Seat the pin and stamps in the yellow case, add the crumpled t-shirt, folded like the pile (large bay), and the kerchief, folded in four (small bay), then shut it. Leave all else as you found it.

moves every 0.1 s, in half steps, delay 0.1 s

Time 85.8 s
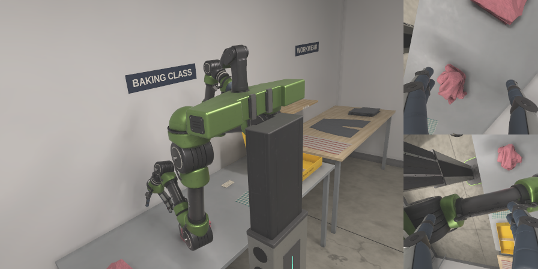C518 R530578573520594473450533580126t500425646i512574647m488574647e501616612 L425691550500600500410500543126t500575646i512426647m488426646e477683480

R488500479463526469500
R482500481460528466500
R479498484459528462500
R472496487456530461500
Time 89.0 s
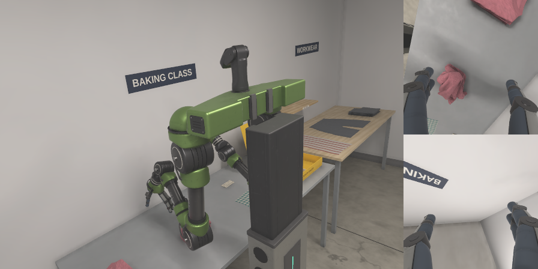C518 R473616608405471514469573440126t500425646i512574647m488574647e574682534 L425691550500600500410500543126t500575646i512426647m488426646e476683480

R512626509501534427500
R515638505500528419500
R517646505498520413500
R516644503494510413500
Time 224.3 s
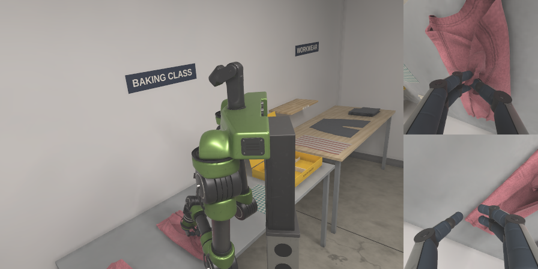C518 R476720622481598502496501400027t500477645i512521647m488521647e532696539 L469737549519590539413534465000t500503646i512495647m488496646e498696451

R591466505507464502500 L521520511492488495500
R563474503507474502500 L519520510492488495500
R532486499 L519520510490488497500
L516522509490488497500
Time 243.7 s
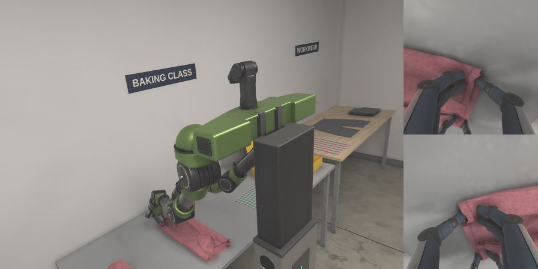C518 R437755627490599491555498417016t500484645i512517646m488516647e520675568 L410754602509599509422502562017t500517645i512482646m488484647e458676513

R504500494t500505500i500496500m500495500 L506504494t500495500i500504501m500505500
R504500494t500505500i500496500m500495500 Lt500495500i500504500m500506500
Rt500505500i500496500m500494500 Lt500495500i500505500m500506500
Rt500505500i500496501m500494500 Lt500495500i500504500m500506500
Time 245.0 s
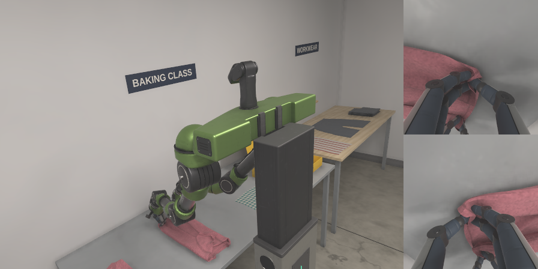C518 R438755626490599491555498417000t500494645i512508646m488505648e521676568 L411754602509599509422502562000t500506645i512493645m488495648e459677512

Rt500524486i500482491m500479489
R503494497 L502496495
R503486497 L504488494
R503478497501500502500 L504482494
R503474497 L504476494503500501500
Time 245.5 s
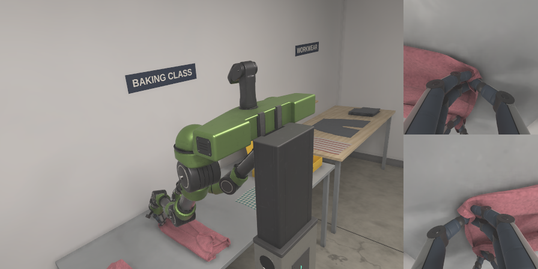C518 R438753626490599491555498417000t500494645i512508646m488505648e522677567 L411753601509599509422502562000t500506645i512493645m488495648e460678511

R506472494 L505472496
R506472494503500503500 L504472494503500501500
R504472494 L504474494503500501500
R503474497 L504474494503500501500
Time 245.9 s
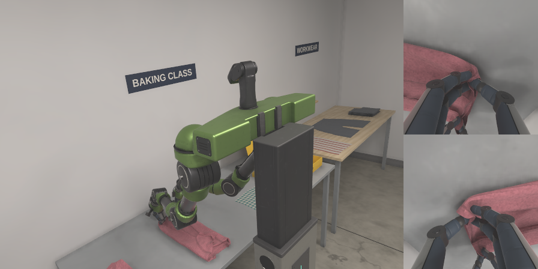C518 R438749625488599493555500417000t500494645i512508646m488505648e524679565 L411749601509599511422500562000t500506645i512493645m488495648e461680508

R503480497 L503480497
hold
hold
hold
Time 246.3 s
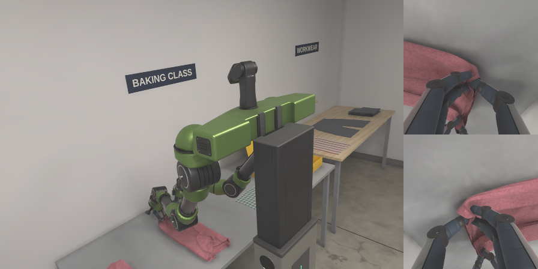C518 R439746625488599493555500417000t500494645i512508646m488505648e525680564 L412746601508599511422499562000t500506645i512493645m488495648e462681507

hold
hold
hold
L502498499
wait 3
R508472493504502505500 L507472491505500502500
R517448488507502508500 L513448483508498505500
R522430479509504512500 L519430476512498509500
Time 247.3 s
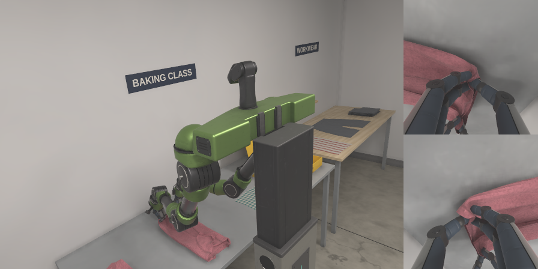C518 R439744625487599494555502416000t500494645i512508646m488505648e526680564 L412744600508599513422498562000t500506645i512493645m488495648e462681507

R525428474510502511500 L524428472512496509500
R528430471510502511500 L527430469512498509500
R529436468510502509500 L529434468512498509500
R534438464508504510500 L531438463510498509500
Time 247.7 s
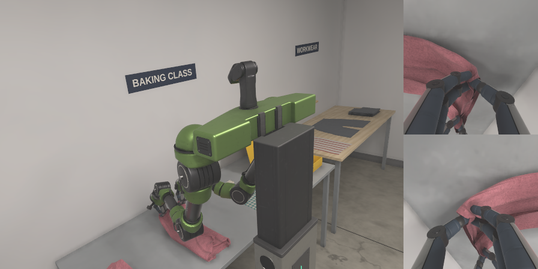C518 R444731620479598501553512416000t500494645i512508646m488505648e536688556 L416731595501598521421488560000t500506645i512493645m488495648e469688496

R536442459508504510500 L536442459510496509500
R541444455510504509500 L541446455511496507500
R544448450510502509500 L544448452511496507500
R547452447510502509500 L547452447511498507500
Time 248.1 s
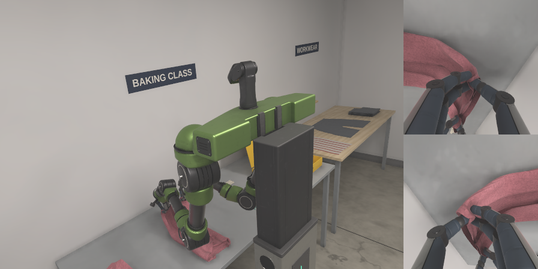C518 R450721613474596507550520416000t500494645i512508646m488505648e544692549 L423721588496596527421480558000t500506645i512493645m488495648e475693487

R550458444508502510500 L548456444510498509500
R552462443508504510500 L552462443509498507500
R553468440508504510500 L555468440509496507500
R557472439507504508500 L557472439511496507500
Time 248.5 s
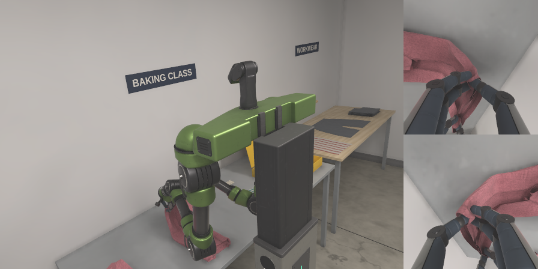C518 R459714603468594513547527416000t500494645i512508646m488505648e556696541 L432714578491594533421473555000t500506645i512493645m488495648e481696475

R558478437507502508500 L558478437511496507500
R559482434507502508500 L557482435511496507500
R559488434508502510500 L559488434509496507500
R559494434508504510500 L559494434509498507500
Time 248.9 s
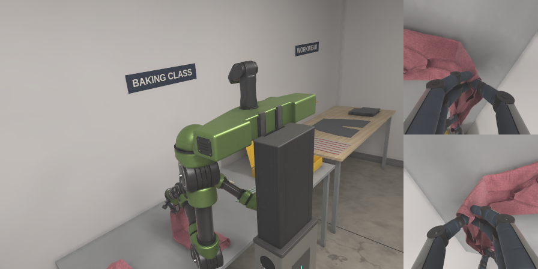C518 R469710592463591518544534417000t500494645i512508646m488505648e570697533 L442710567486591539421466551000t500506645i512493645m488495648e487697460

R559500434507504508500 L559500434509498507500
R560506436507504508500 L559506434508498505500
R557508439507502508500 L556508437508498505500
R540508458i500482492 L539506456
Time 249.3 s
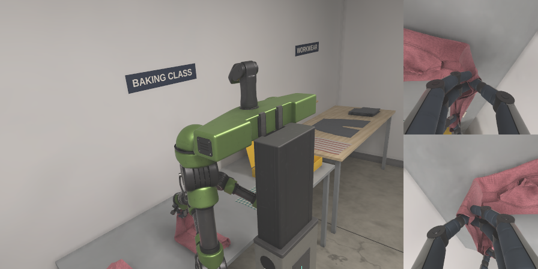C518 R478711583459589522540539417000t500494645i512508646m488505648e582696528 L450711558482589543422461548000t500505645i512493645m488495648e489696447

R520504478 L520504478
hold
hold
hold
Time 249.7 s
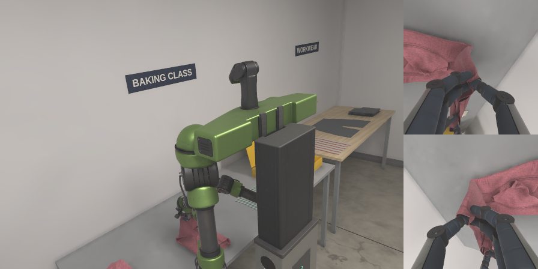C518 R481711578458587524539541418000t500494645i512507646m488505648e591694527 L454711553481588544422459547000t500505645i512493645m488495648e489695439

hold
hold
R503500497
hold
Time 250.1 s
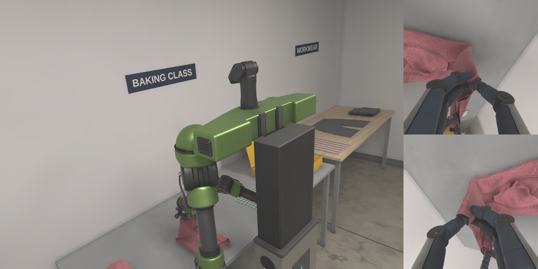C518 R481711579458588523539541418000t500494645i512507646m488505648e591694527 L454711554481588544422459547000t500505645i512493645m488495648e489695439

hold
hold
hold
R522508477503502503500 L522508477505498502500
R542518457505502507500 L542516457508498504500
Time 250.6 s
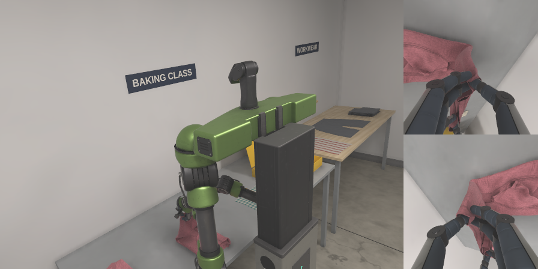C518 R482712578458587524539541418000t500494645i512507646m488505648e592694527 L455712553480587545422459547000t500505645i512493645m488495648e489694438

R555528442507502508500 L555528442508498505500
R559532438507502508500 L559532438508498505500
R555538442507502508500 L555540442508496505500
R552546445505504509500 L552546445508496505500
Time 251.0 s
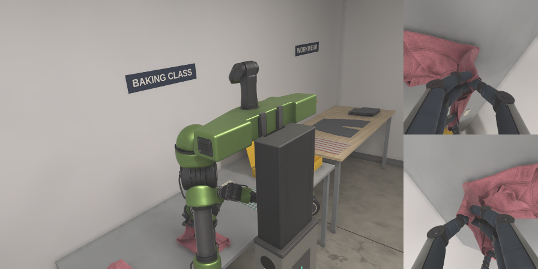C518 R492717568454584528536547419000t500494645i512507646m488505648e609688529 L464717543477584549422454543000t500505645i512494645m488495648e483690423

R548550451505504509500 L548550451508498505500
R545554454505504507500 L543554455508498505500
R540558458505502507500 L540558458508498505500
R537562461505502507500 L537560461508498505500
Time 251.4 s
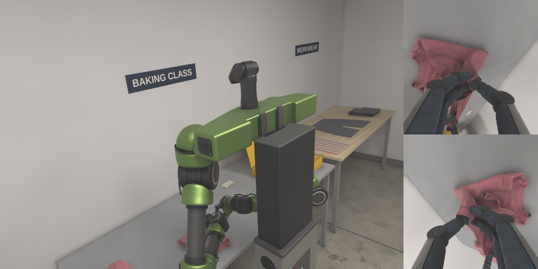C518 R499725561451581532532551420000t500494645i512507646m488505648e617684538 L471725536473581552423449540000t500505645i512494645m488495648e474686418

R535566466505502509500 L534564464508498504500
R530564470505502507500 L528564473508498504500
R519546482504502505500 L519546482505498502500
R509522490
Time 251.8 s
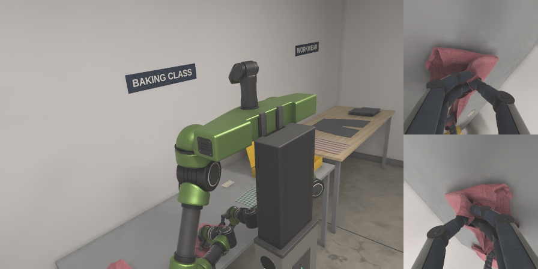C518 R505736555447577535529555421000t500494645i512507646m488505648e617682551 L477736530470577556425445536000t500505645i512494645m488495648e463685421

hold
hold
hold
hold
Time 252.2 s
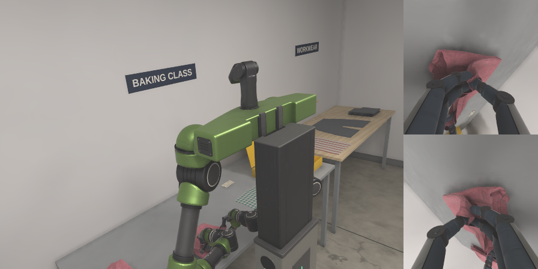C518 R505738554447577535528555422000t500494645i512507646m488505648e616682553 L478738530470577556425445535000t500505645i512494645m488495648e461685422

hold
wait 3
R505516492501502502500 L505516492503498501500
R510532486503502503500 L512532485505498502500
R513544483504502505500 L514544484505498502500
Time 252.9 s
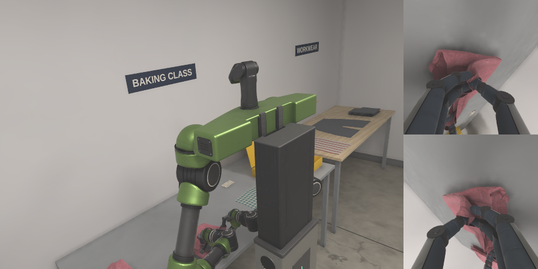C518 R506738554447577536528555421000t500494645i512507646m488505648e616682554 L478738529470577556424445535000t500505645i512494645m488495648e461685423

R512544485 L512544487
R509540490 L509538490
R506532494 L505532492
R503520497499500498500 L504520494
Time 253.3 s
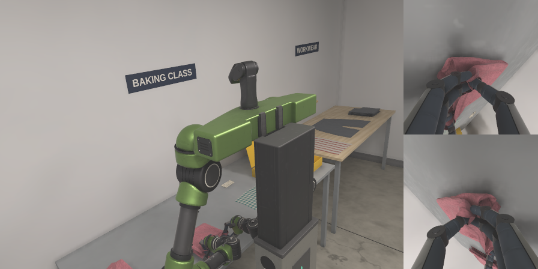C518 R507747552445575537526557422000t500494645i512507646m488505648e610684559 L480746527468575558425443533000t500505645i512494645m488495648e458686427

hold
L502502499
hold
R502500499 L500500500
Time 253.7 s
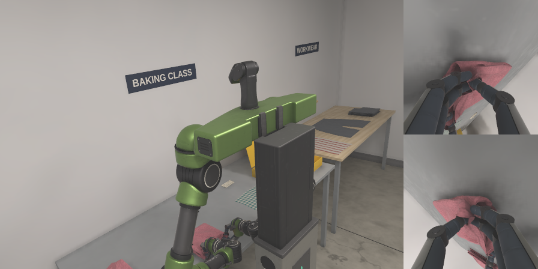C518 R508748551446575537526557422000t500494645i512507646m488505648e610684558 L480748526468575558425443533000t500505645i512494645m488495648e458687428

hold
hold
L500500500
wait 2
R501498497t500520488i500485493m500483491 Lt500481489i500511495m500517491
Rt500506495i500497497m500497496 Lt500495496i500500499m500504496
R501498497t500488499i500511500m500511499 L501498497t500512500i500488502m500489499
R501498497t500482501i500516501m500517500 L503496497t500515500i500484502m500486499
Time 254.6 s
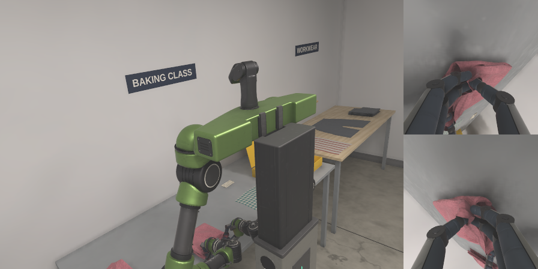C518 R508748551446576537526557422000t500494645i512507646m488505647e610684559 L480748527468575558425443533000t500505645i512493645m488494647e458687428

R503496497t500480501i500517501m500519500 L505496496t500520501i500483502m500481500
R504496494t500489501i500509501m500511500 L505496496t500512501i500491501m500488501
R504496494t500497500i500503500 L504498494t500505501i500497500m500494500
R506496494 L504498494m500499500
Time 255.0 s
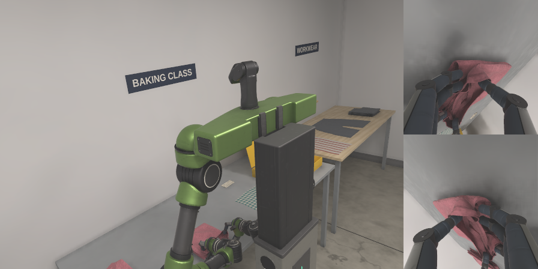C518 R508748550446576537526557422032t500475645i512524646m488523646e609684560 L481748526468575558425443533031t500525645i512476647m488477647e457687428

R506498494 L505498492
R507498491 L507498491
R509500488 L510498488
R512500485 L512500487
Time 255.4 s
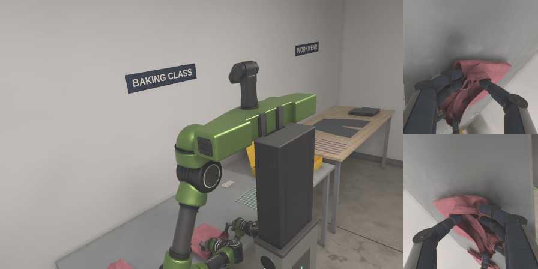C518 R509748550446575537526557422031t500476645i512523646m488523646e609684562 L482748525468575558425443533031t500524646i512477647m488477646e456686429

R514498484 L514498484
R515498484 L515498484
R517494483 L515494482
R517492481 L515492482
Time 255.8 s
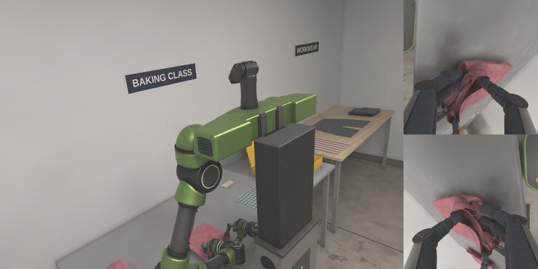C518 R512747547446575537526557422031t500476645i512523646m488523646e606683566 L484747522468575558425443533031t500524646i512477647m488477647e453686432

R515488484 L514488484
R512488485 L512488487
R507490491 L509490490
R504494494
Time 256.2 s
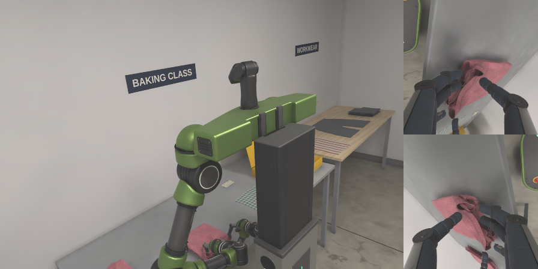C518 R514745544446575537526557422031t500476645i512523646m488523646e601683571 L487745520468575558425443533031t500524646i512477647m488477646e450686436

hold
hold
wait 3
R500500500
R498500501
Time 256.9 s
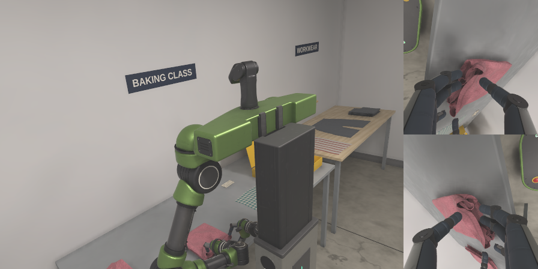C518 R515745544446575537526557422031t500476645i512523646m488523646e601683571 L487745519468575558425443533031t500524646i512477647m488477646e450686436

hold
hold
hold
R495500504495496491500t500495500i500505500m500505500 L496500506490504495500t500504500i500496500m500496500
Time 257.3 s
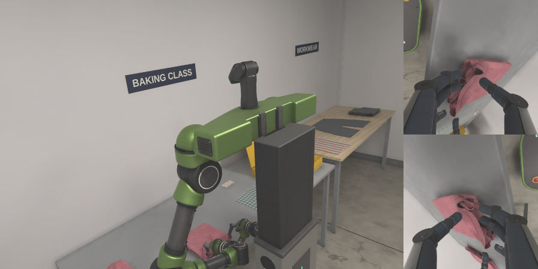C518 R514745544446575537526557422031t500476645i512523646m488523646e601683571 L487745519468575558425443533031t500524646i512477647m488477646e450686436

R490502508488494483500t500492500i500507500m500508500 L491502510481506490500t500508500i500492500m500493500
R487502511483492476500i500507500 L488502513474508486500i500493500m500493500
R487502511482492475500i500504500m500504500 L490504512473508484500
R487502511483492476500t500499500 L491504512476508485500
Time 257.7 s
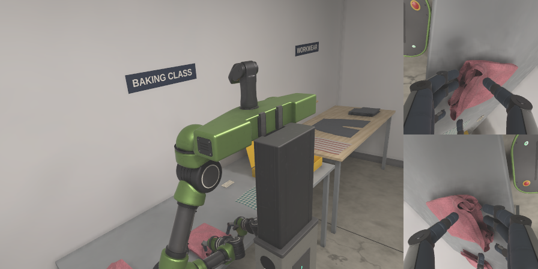C518 R512746545455585528536546419046t500468645i512530647m488531646e611682563 L485746521476585548423454543045t500532646i512470647m488470647e454685427

R489504510484492480500 L491506512477508485500
R489506510482492481500 L491506510478508487500
R491508510484492480500 L491506510480508486500
R491506510485492482500 L493506509480508486500
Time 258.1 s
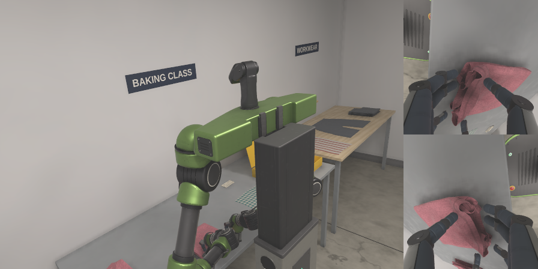C518 R511747547464591519544534417046t500468645i512531647m488531646e616682553 L484747523485591537421466551046t500532646i512469647m488469647e461685422

R493508509486492484500 L493508509481508488500
R494510506489494487500 L495510508487504492500
R495514504 L496514506492502495500
R497516503498498494500 L497518503
